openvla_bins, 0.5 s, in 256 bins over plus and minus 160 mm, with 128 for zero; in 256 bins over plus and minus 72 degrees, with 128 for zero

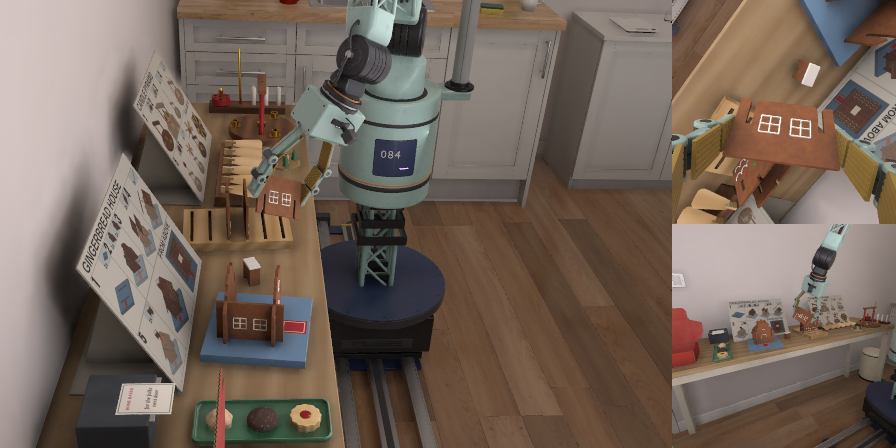R -123 -69 1652, -53 77 36, -67 -12 -74, 125. Base. Camera 944, 6 -86 -50

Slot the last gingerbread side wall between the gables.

133 133 99 96 192 136 167 128 128 128
